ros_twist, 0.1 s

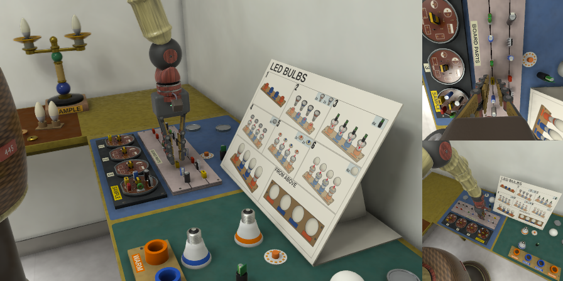R 499 273 831, 0 0 -100, 89 46 0, 18. Base. Camera 735 -704 1286, -13 91 -39, 99 11 -6

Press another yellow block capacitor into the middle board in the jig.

twist: {linear: {x: 0.000, y: 0.002, z: -0.030}, angular: {x: 0.00, y: 0.00, z: 0.00}}
gripper: {position: 0.018}
cmd_vel: {linear: {x: 0.000, y: 0.000}, angular: {z: 0.00}}
